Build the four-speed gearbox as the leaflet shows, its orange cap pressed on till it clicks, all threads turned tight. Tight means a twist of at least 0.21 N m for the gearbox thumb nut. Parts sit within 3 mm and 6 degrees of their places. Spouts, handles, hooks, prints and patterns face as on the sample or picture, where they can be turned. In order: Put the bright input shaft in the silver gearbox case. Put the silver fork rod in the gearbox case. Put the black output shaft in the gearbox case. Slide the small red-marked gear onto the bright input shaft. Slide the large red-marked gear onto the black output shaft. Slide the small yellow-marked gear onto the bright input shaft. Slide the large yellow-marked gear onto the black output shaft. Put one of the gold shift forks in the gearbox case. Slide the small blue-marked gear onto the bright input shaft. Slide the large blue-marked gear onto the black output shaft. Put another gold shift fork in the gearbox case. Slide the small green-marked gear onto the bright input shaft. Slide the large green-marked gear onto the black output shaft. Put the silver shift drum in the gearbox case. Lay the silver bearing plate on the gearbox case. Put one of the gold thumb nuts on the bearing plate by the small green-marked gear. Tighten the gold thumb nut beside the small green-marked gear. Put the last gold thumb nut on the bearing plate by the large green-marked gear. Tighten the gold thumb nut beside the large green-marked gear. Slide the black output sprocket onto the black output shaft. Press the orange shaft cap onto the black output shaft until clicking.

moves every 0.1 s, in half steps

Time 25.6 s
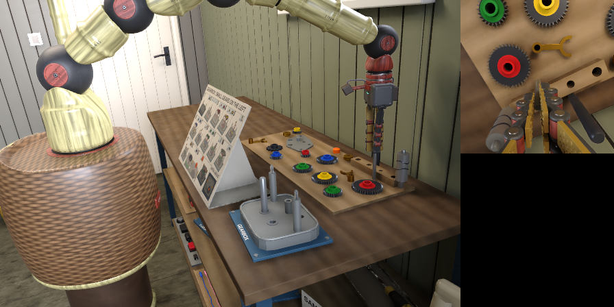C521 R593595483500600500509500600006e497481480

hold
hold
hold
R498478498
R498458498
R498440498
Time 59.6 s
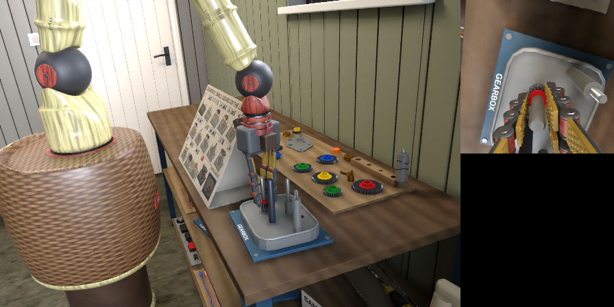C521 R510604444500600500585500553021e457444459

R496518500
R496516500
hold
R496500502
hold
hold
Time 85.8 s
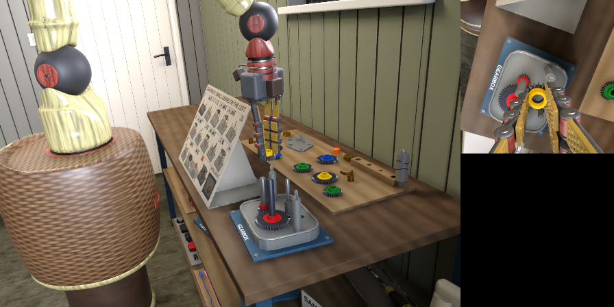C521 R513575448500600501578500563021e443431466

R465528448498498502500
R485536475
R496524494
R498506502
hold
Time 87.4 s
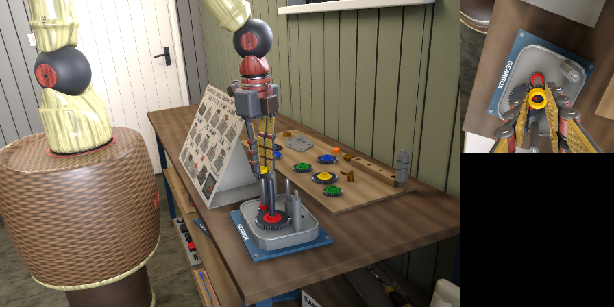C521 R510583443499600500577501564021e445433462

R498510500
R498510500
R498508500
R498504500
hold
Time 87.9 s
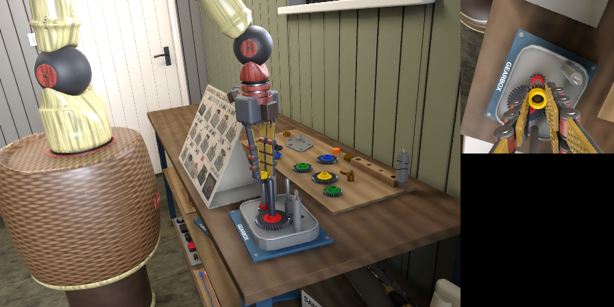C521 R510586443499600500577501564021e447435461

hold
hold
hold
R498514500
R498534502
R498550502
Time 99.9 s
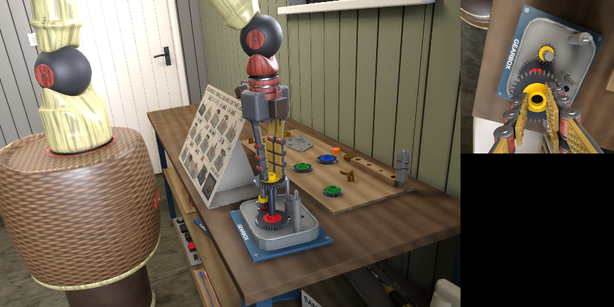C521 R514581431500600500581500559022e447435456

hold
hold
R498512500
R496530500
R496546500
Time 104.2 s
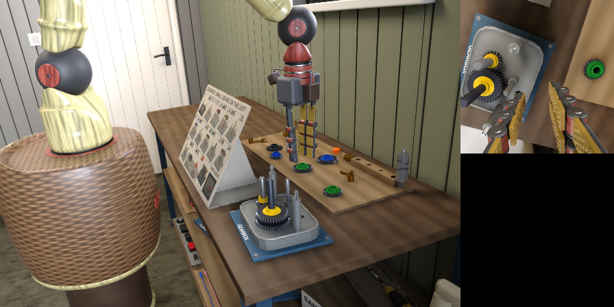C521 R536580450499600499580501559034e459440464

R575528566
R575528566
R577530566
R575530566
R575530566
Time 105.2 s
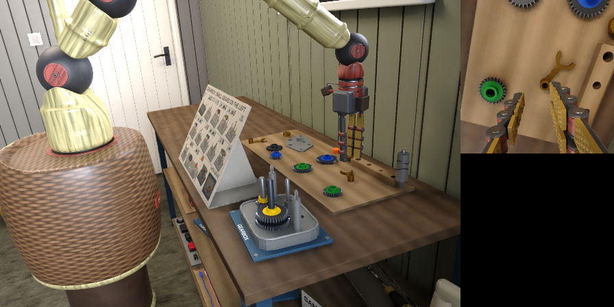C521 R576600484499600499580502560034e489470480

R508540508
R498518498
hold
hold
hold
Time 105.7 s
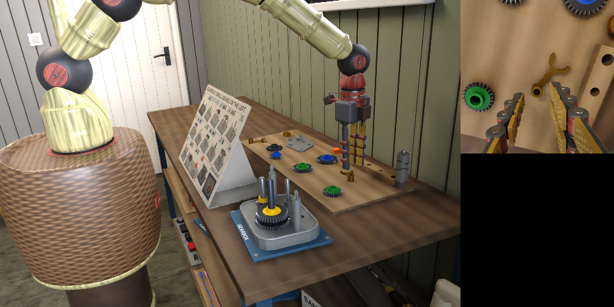C521 R577605486500600500580501560034e491474481

hold
R500498498
R498496496
R498496494
hold
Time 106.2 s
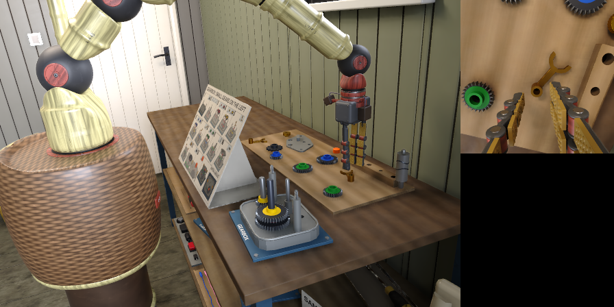C521 R577605485500600500580500560034e491474481

hold
R498500500
R496510500
R496522500
R496530498
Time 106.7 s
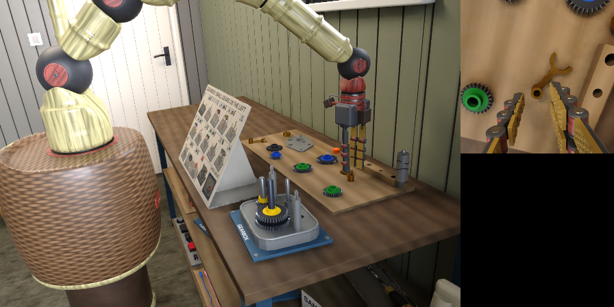C521 R577608485500600500580501560034e492476481

R498528498
R498524498
R498520498
R496512498
hold
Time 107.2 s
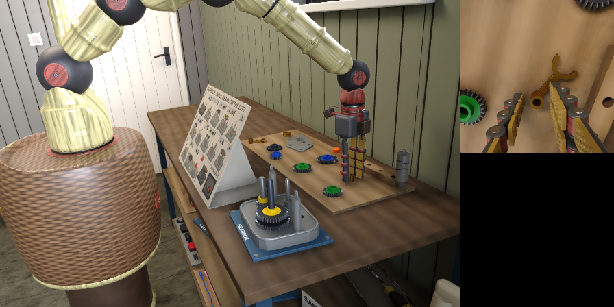C521 R577615485500600500580500560034e493480481

R498498498500500498474
hold
hold
hold
hold
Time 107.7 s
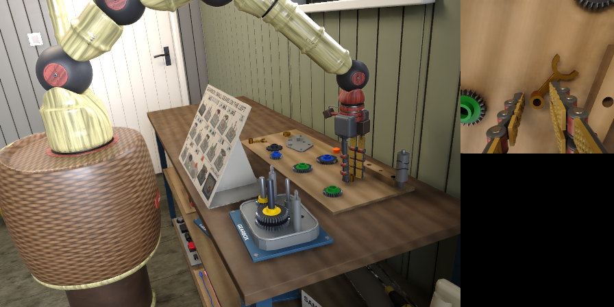C521 R577615485500600500580500560031e493480481

hold
hold
hold
hold
hold
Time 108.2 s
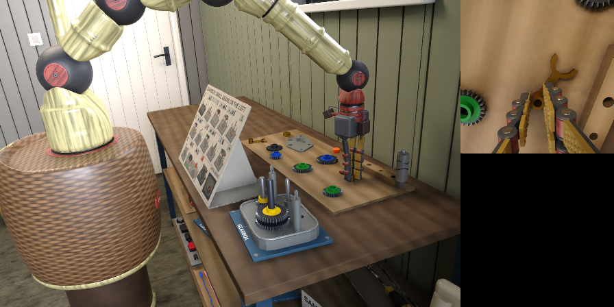C521 R577615485500600500580500560015e493480481

hold
hold
R498480498500488500500
R498462498500474500500
R498450498500468500500
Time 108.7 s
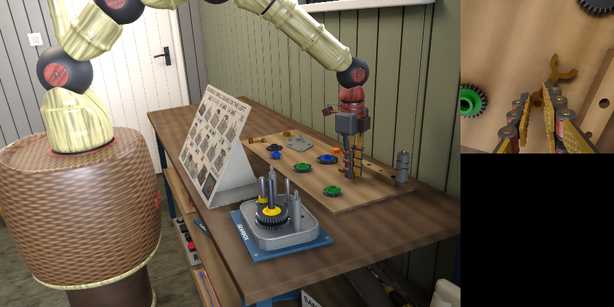C521 R577612485501600500574500567015e492478481

R494450498500466502500
R494452496500464500500
R492456492500464500500
R485460487500464500500
R481464483500464502500
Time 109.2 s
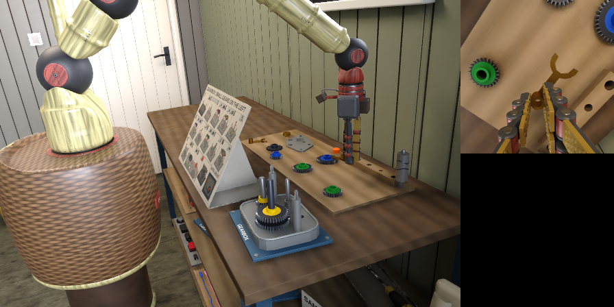C521 R575600484501600500548500588015e488469480

R477468481500464502500
R475472479500464500500
R469478474500464500500
R466480470500464500500
R464482468500464500500
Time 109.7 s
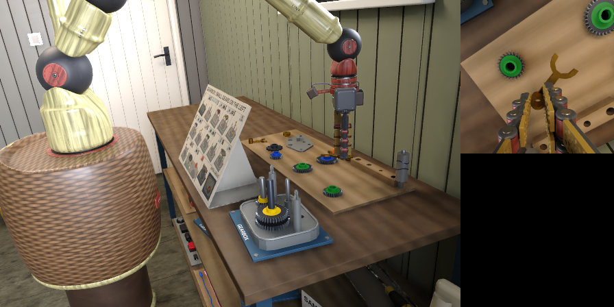C521 R568594478500600500515500599015e483461477

R464482470500464502500
R462480470500464502500
R464482470500464500500
R462482468500464500500
R462482468500464502500
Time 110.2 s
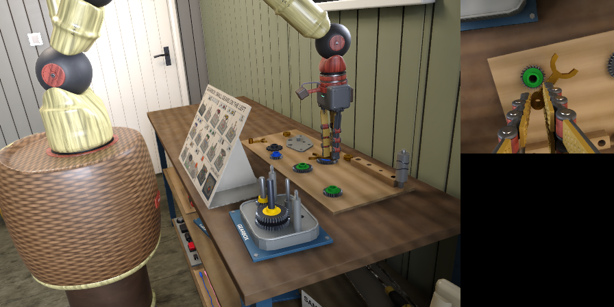C521 R559590470500600501481500598015e476454473

R464482468500464500500
R464482470498464500500
R462482470498464500500
R464482470500464502500
R464482470500464502500
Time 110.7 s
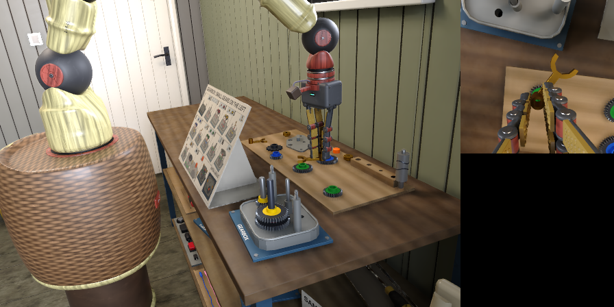C521 R550586462500600500449500586015e469448469

R464482470500464500500
R464482470500464500500
R462482470500464500500
R462482470498464500500
R464482470498464500500
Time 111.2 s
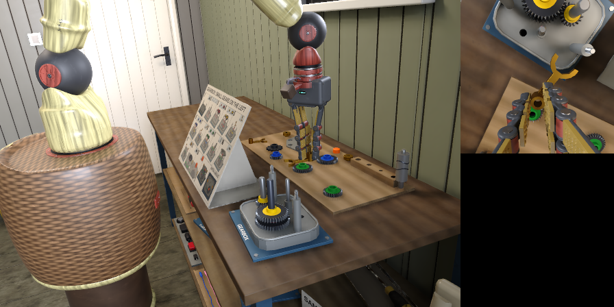C521 R540582454500600501423500564015e462442466

R465484472500464502500
R464482470500464502500
R464482470500464500500
R464482470500464500500
R465488474500464500500
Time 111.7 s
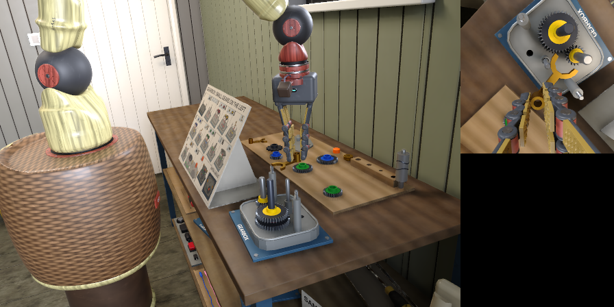C521 R531578446500600501406500534015e455438462

R469492476498466500500
R473504479498470502500
R479514483500478502500
R483528489500488500500
R490530493
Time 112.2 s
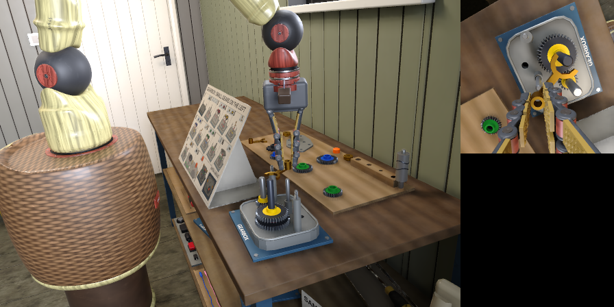C521 R525581440499600501401499511015e453438460

R494518496
hold
R498496502
hold
hold
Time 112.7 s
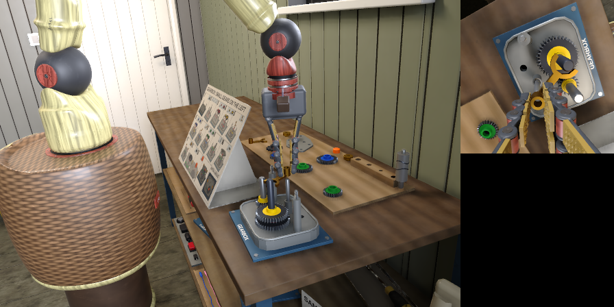C521 R524584440500600500401500511015e454439459

hold
hold
R498496502
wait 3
R498502498500506500500
R498508496500512500500
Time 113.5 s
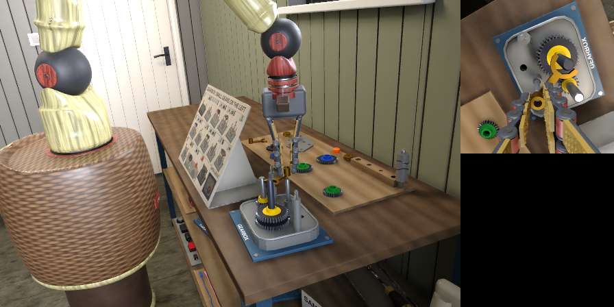C521 R524584440500600500401500513015e454439459

R498510496500510500500
R498510498
R498510500
R498510500
hold
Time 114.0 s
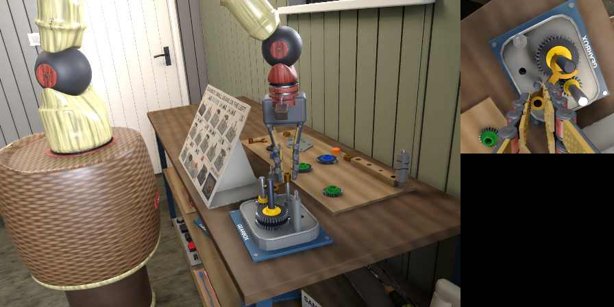C521 R525588440499600501401499517015e456441459

hold
hold
hold
R498512502
R498528502
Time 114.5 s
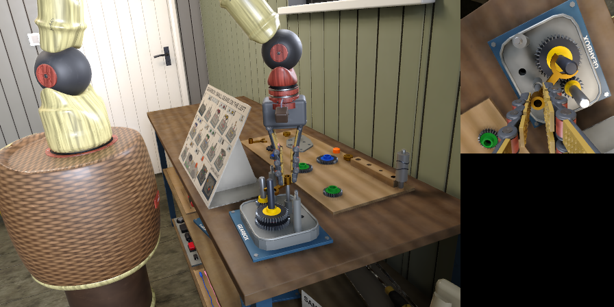C521 R524590440499600501401499517015e457441458

R498538500
R498536500498502500500
R498528500
R498518500
R498516500
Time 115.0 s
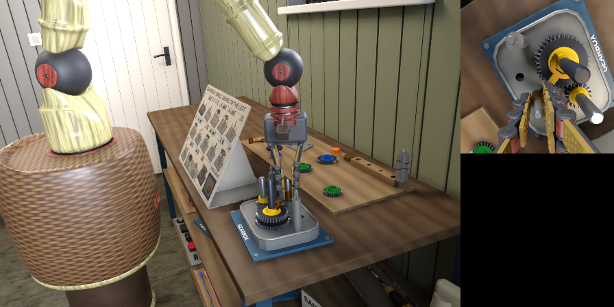C521 R525599440499600500402499518015e462446457

R498514500
R498508500
hold
hold
R498496500
hold
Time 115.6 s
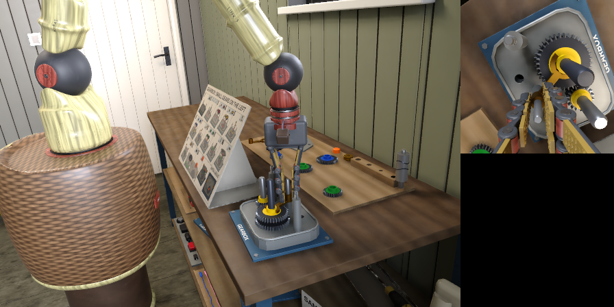C521 R525601440499600500402499518015e463448457

hold
hold
R498498500500500500510
hold
hold
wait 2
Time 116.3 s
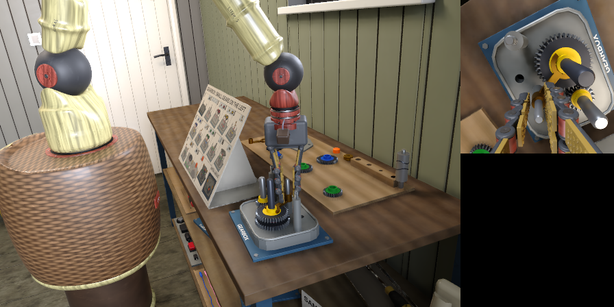C521 R525600439499600500402499518022e463448457

hold
R496490500
R496474502
R498450502
R498428500
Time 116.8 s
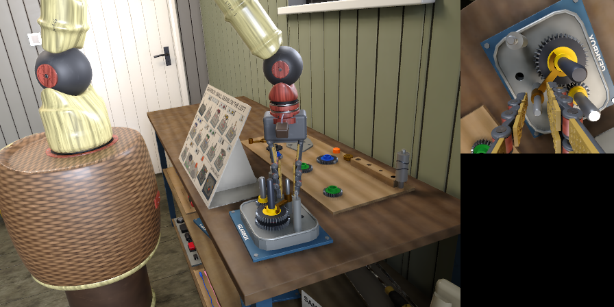C521 R524596440499600500402499518025e460445458

R500416508
R505414526
R514430549
R524468575
R529502595502500500500
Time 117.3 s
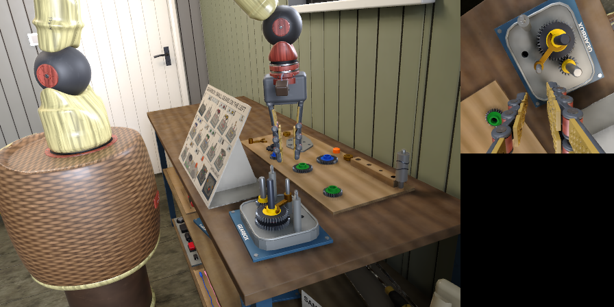C521 R528578449500600499402500518025e453436465

R529518603
R527518603502500500515
R525516603
R521518603
R515518603
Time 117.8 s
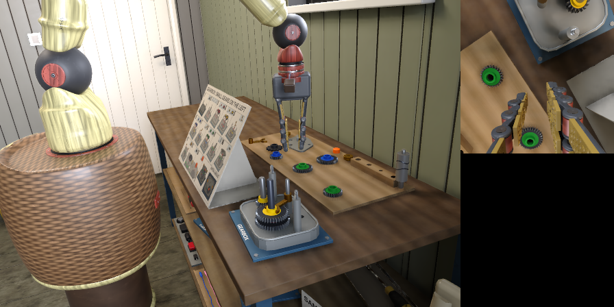C521 R535583477499600500402499518026e460440477

R511520604
R507518604502500498500
R501520604
R495518602
R487518603
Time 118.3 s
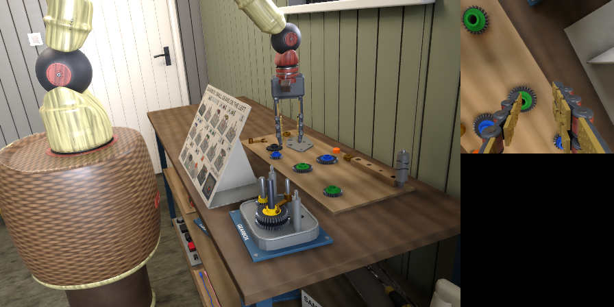C521 R537589506500600499402500518040e464445491

R483518603
R481518603
R479518601502502500500
R481524597
R484536585
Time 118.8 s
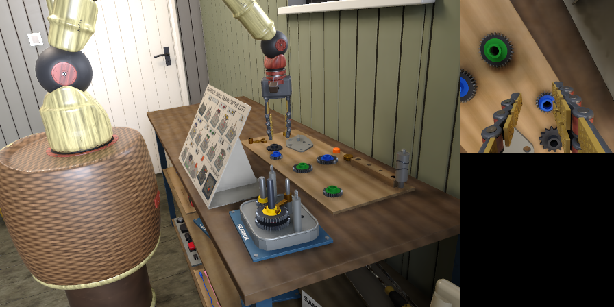C521 R533595534500600499402500519040e464450505

R487546563
R492544532
R494534510
R498516498
hold
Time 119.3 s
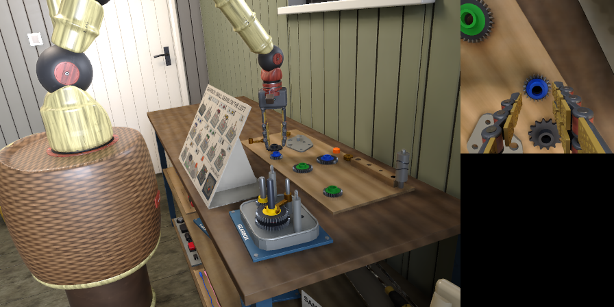C521 R531605543500600500402500519040e468457512

hold
hold
hold
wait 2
R498496496
hold
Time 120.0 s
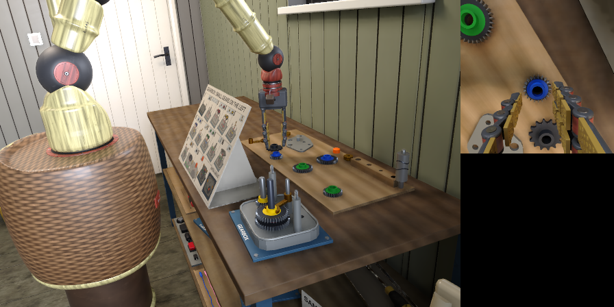C521 R531605543500600500402500519040e468457512

hold
hold
R498506498
R498518498
R496524498
R498522500
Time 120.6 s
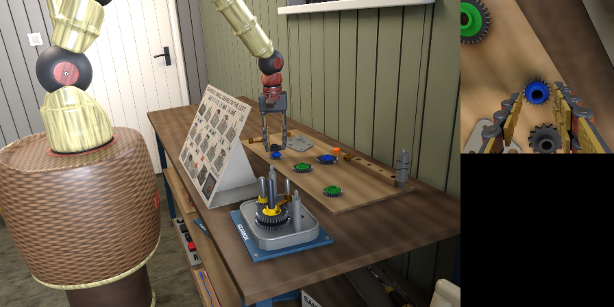C521 R531609543500600500402500519040e469459512

R498520500
R496518498
R498510496
hold
hold
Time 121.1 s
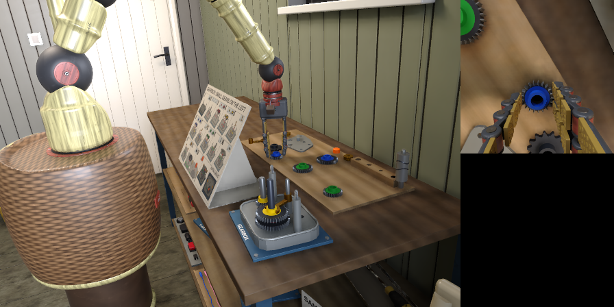C521 R531613543500600500402500519040e471462513

R498496498500500498472
hold
hold
hold
hold
